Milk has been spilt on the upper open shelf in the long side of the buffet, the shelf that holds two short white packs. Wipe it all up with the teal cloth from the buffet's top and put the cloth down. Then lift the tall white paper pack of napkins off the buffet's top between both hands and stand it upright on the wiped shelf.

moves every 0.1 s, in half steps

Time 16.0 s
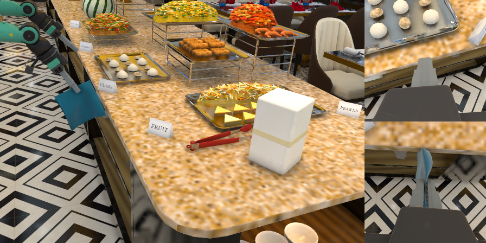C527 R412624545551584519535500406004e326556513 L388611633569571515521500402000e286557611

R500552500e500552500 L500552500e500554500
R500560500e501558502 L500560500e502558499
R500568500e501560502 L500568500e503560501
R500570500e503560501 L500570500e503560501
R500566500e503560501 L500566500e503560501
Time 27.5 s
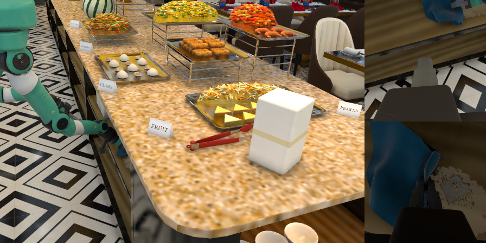C527 R452734618553576537557501418004e385659553 L388707633569571515521500402000e286653611

R532506413498512501500
R533506414498512501500
R532506413498512501500
R532506413497512499500
R532506413497512499500
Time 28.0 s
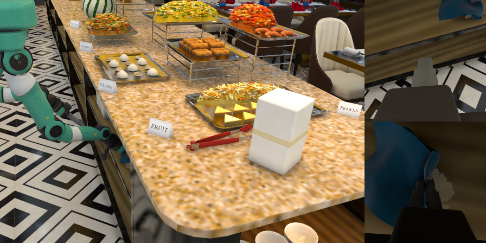C527 R458734602555576534551501414004e383662544 L388707633569571515521500402000e286653611

R530506414497512499500
R531506416498510501500
R530504414497510499500
R529488412498510497500
R523468411500512493500
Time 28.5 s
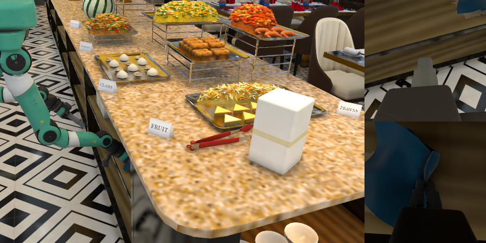C527 R465734586558576530545500411004e381663538 L388707633569571515521500402000e286653611

R516432414505510485500
R506400420508510478500
R488384422509508477500
R464384423509508480500
R433406426503506491500
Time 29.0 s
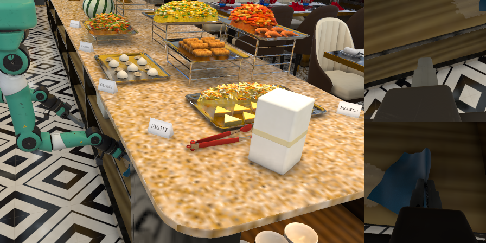C527 R464717571567568530540500408004e367665529 L388707633569571515521500402000e286653611

R402432430500506500500
R379460435495504508500
R368480440494504513500
R362496441495504515500
R362506444494504516500
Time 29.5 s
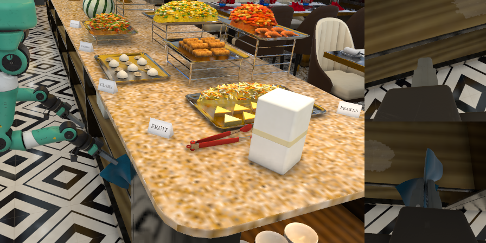C527 R442708558565571526538500407004e345662520 L388707633569571515521500402000e286653611

R360518443493504519500
R363526446492504522500
R378530451492502522500
R400528460491502520500
R435520473
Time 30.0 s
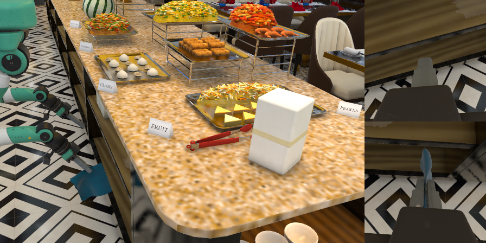C527 R415713547555581521535500406004e326653514 L388707633569571515521500402000e286653611

hold
hold
hold
hold
hold
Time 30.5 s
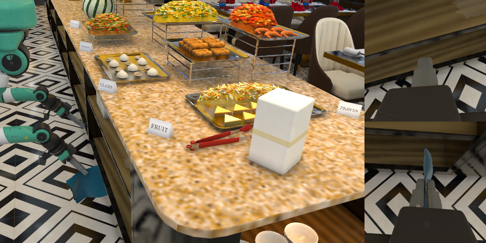C527 R413714545554582520535500406004e324651513 L388707633569571515521500402000e286653611

R500500500
hold
hold
hold
hold
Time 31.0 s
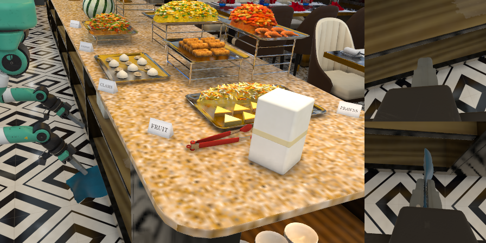C527 R413714545554582520535500406004e324651513 L388707633569571515521500402000e286653611

hold
hold
hold
hold
hold
